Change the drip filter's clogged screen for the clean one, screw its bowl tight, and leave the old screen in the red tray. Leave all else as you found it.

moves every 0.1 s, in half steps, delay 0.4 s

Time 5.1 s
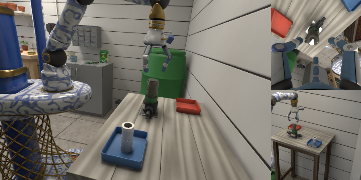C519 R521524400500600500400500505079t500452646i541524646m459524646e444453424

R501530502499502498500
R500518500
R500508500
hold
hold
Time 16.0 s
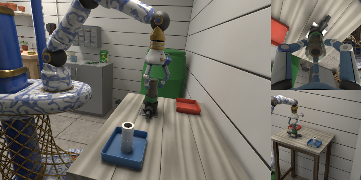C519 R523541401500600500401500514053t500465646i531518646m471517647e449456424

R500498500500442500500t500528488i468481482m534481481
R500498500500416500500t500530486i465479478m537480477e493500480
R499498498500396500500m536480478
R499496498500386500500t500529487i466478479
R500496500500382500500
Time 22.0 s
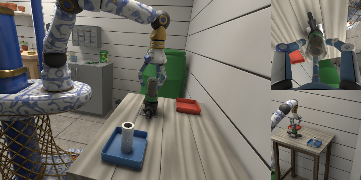C519 R523540401500600500455500589064t500460647i534519646m465520647e443466394

R498498501500618500500
R500498500500618500500
R500500500500618500500e503494520
R500500500500618500500
R499500498500618500500
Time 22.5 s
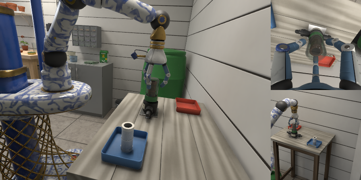C519 R523540401500600500557500582064t500460647i534519646m465520647e443461401

R500498500500618500500
R500498500498618501500
R500500500498620501500
R500500500499618498500e503494518
R500500500499618498500
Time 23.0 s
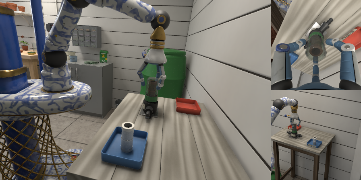C519 R523540401500600500599500489064t500460647i534519646m465520647e444459408

R500500500500618500500
R500500500498620501500
R500498500497618500500
R500498500499618498500
R500500500499618498500e503498515
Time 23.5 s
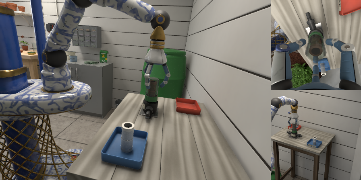C519 R523540401500600500538500407064t500460647i534519646m465520647e446457413

R499500498500618500500
R499500498500618500500
R498498501500616500500
R500500503498602501500
R500500500498580501500
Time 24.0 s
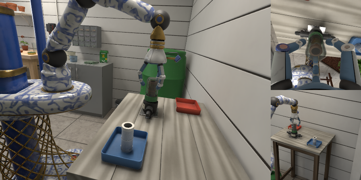C519 R524540401500600500436500423064t500460647i534519646m465520647e447457419

R500500500500548500500
R500498500500518500500
hold
R500500500
Rt500503500i498499500m503499500
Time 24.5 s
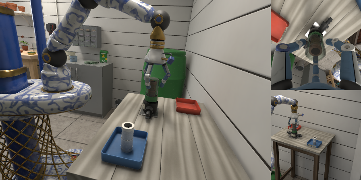C519 R523540401500600500400500507064t500460647i534519646m465520647e448457424

Rt500505500i496498500m505498500
Rt500505500
R500500500500498500500t500505500i496498500m504498500
Rt500505500i496498500m504497500
Rt500501500i496498500m504497500
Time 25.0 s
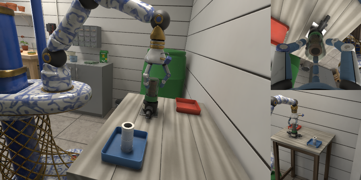C519 R523540401500600500401500514061t500462647i534519646m466519647e449457425

R500500500500498500500m501499500
R500500500500490500500t500507498i494497498m507496498
R500500500500480500500t500520493i480489492m521488491
R500500500500462500500t500530487i468481482m534481481
R500498500500444500500t500531485i465479479m537480477
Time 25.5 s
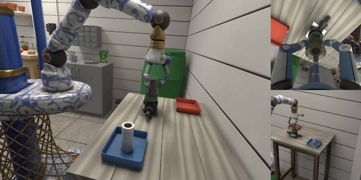C519 R523540401500600500401500514051t500466647i529517646m471517647e449457425

R499498498500418500500t500530486m536480478e493498480
R497498500500396500500
R497498500502386499500
R498498501503382500500
R499498498501382502500
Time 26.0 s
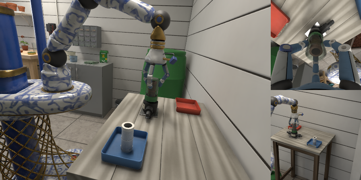C519 R524540401500600500402500480047t500469646i527516646m472516646e448457423

R499498498500382500500
R499498498502382499500e491502474
R499498498501384502500
R499498498501384502500
R500498500501384502500
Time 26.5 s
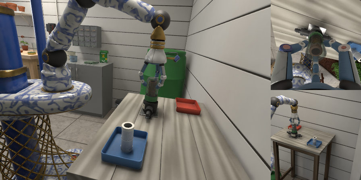C519 R524540401500600500468500405047t500469646i527516646m472516646e447457418

R499498498501384502500
R500500500501384502500e494508472
R500500500501384502500
R499500498503382500500
R500500500501382502500
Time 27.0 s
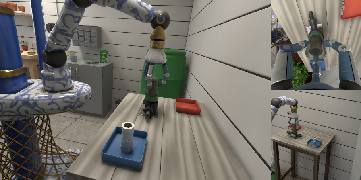C519 R523540401500600500567500425047t500469646i527516646m472516646e445457413

R500500500500382500500
R500500500500384500500
R500500500501384502500e498514470
R500500500500384503500
R500500500500382500500
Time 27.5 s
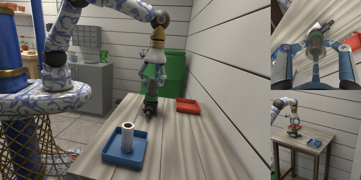C519 R523540401500600500598500522047t500469646i527516646m472516646e444459406

R500500500500382500500
R500500500501384502500e500520470
R500500500500384500500
R500500500500384500500
R501500502500382500500
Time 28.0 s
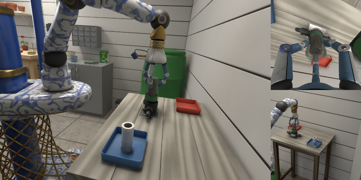C519 R523540401501600500529500596047t500469646i527516646m472516646e443462400

R501500502500382500500e502524472
R500498500500384500500
R500496500500386500500i466479479m536481478
R500494500500400500500
R500494500500420500500
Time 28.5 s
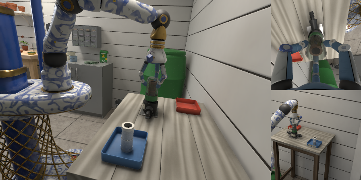C519 R523540401500600500430500572047t500469646i527516646m472516646e443467393

R500496500500454500500
R498498501500482500500
hold
R500500500
hold
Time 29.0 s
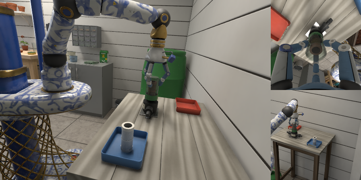C519 R523539401500600500400500493047t500469646i528515646m473516646e443472387

R500492500500502500500
R500482500500504500500
R501462502500510500500
R501444502500518500500e498488511
R500428500500528500500
R499420498500534500500
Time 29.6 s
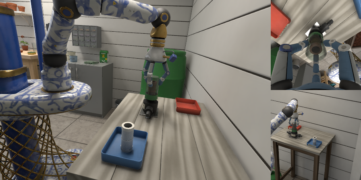C519 R523538401500600500400500490047t500469646i528515646m473516646e443472387

R500418497500538500500
R505422489500538500500
R512442466500538500500
R524466445498538501500
R531494428498536501500
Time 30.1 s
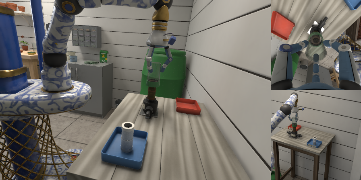C519 R523521401500600500401500512047t500469646i528515646m473516646e443468391

R532516422498532501500t500529487i465480478m535479478
R527546428500528500500
R524574441499522498500
R521594450497518500500
R517600458497516500500e505542466
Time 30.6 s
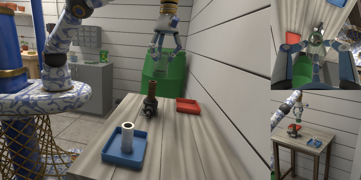C519 R529511388500600500411500545047t500469646i528515646m473516646e449470396

R514602468500512500500e502542466
R510598476499508498500
R505590486499506498500
R500578497
R499552498
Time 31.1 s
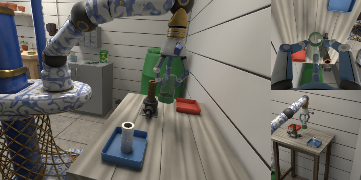C519 R534533374500600500421500561047t500469646i527516646m473516646e455481390

R499530498
R501512502
hold
hold
hold
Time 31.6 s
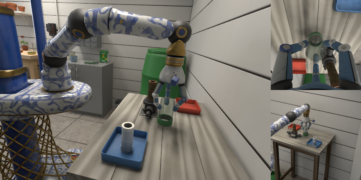C519 R535552372500600500423500563047t500469646i527516646m473516646e455487385

hold
R500500500
R500504500
R500508500
R500510500
R499510498
R499510498
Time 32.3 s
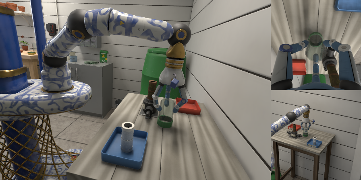C519 R535554372500600500423500563047t500469646i527516646m473516646e455488384

R500510500
R500510500
R500500500
hold
hold
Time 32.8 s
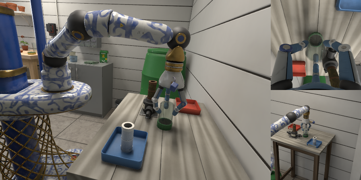C519 R535556372500600500423500563047t500469646i527516646m473516646e455488384

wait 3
R498500501t500526489i468482482m533482482
Rt500512496i484491494m516491494
Rt500499500i500500501m500500501
Ri501500500m499500500
Rt500499500i501501500m499501500
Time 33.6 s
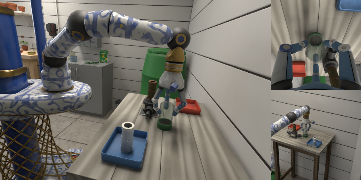C519 R535556372500600500423500563047t500469646i527515646m473516646e455489384

R500500500t500499500i501501500m499501500
R500490500t500497500i502502500m497502500
R500478500t500492500i507504500m493504500
R500460503
R499444506500498497500
R493432515498494494500i502501500
R487426527496488488500
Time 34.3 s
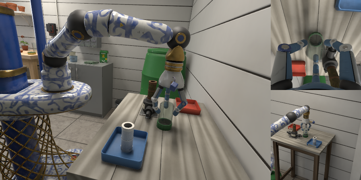C519 R535555372500600500423500563055t500464646i531517646m469518646e454488384

R481424541494482482500
R476426552492480479500
R474434556490478475500e419428507
R474446559490476475500
R472462560490476475500
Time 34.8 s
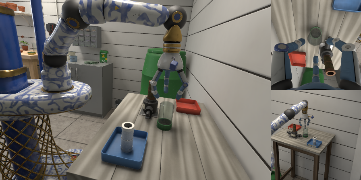C519 R534539376507600498419507558068t500458646i536521646m464521646e450480386

R474480559488478477500
R476494555486480478500
R478502548487482479500
R483504537492486486500
R489504523496490491500
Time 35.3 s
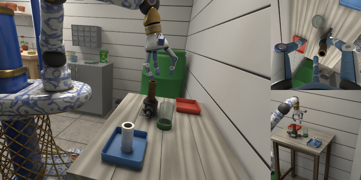C519 R527525391529595491413531539068t500458646i536521646m463521646e430461389

R497502510
hold
R500500500
hold
R500502500t500502500i498499500m502499500
